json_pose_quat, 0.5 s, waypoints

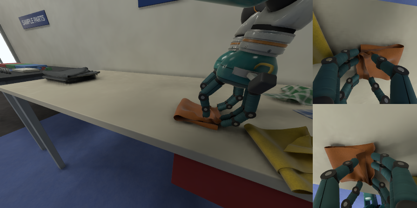R 493 -184 833, -1 22 -98, -41 -89 -20, 27, tips 0 -23 146, 12 21 146, -12 21 147. L 417 -152 832, 17 13 -98, 38 90 19, 27, tips 0 23 146, 12 -21 147, -12 -21 146. Base. Head 0 26. Camera 192 1 974, 90 0 -44, 0 -100 0
{"right": {"position": [0.493, -0.184, 0.833], "rotation": [0.108, -0.971, 0.210, 0.027], "gripper": 0.027, "thumb": [0.000, -0.023, 0.146], "index": [0.012, 0.021, 0.146], "middle": [-0.012, 0.021, 0.147]}, "left": {"position": [0.417, -0.152, 0.832], "rotation": [0.072, 0.203, 0.973, 0.083], "gripper": 0.027, "thumb": [0.000, 0.023, 0.146], "index": [0.012, -0.021, 0.147], "middle": [-0.012, -0.021, 0.146]}, "base": [0.000, 0.000, 0.000], "head": [0.000, 0.451]}

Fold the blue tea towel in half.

{"right": {"position": [0.486, -0.200, 0.833], "rotation": [0.070, -0.975, 0.208, 0.036], "thumb": [0.000, -0.023, 0.145], "index": [0.012, 0.022, 0.146], "middle": [-0.012, 0.022, 0.147]}, "left": {"position": [0.410, -0.168, 0.832], "rotation": [0.063, 0.206, 0.976, 0.047], "thumb": [0.000, 0.023, 0.145], "index": [0.012, -0.021, 0.146]}}
